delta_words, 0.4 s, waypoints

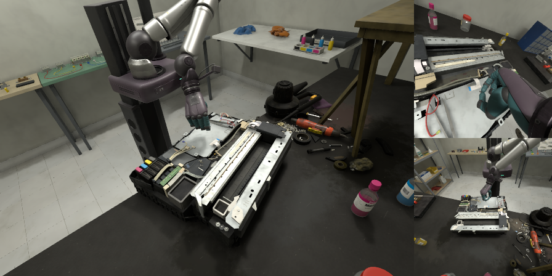R -44 452 613, 19 98 -1, 6 -2 -100, 0, tips 18 36 106, 19 52 108, 7 43 69, -10 40 62, -22 39 56. Base. Camera 583, -7 63 78, 99 11 0

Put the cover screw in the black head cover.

R right 55 up 24 near 11 tipnear 1 ccw 26 tipleft 18t499502500i500498499m500500501r500500500l500500500 B500500500
